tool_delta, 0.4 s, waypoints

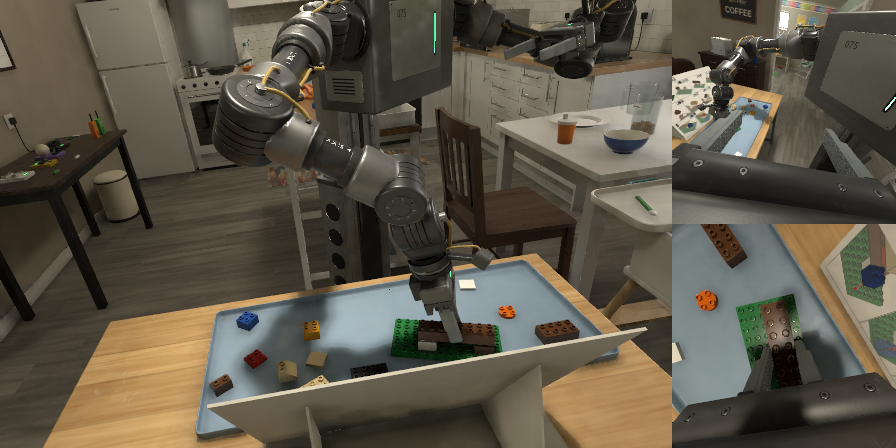R 155 515 568, 28 95 -11, -22 -4 -97, 31. L 401 130 974, -94 22 -26, -25 6 97, 110. Camera 568, -5 46 89, 99 10 0

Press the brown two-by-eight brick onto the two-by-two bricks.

R495500512505499502491 L500500500
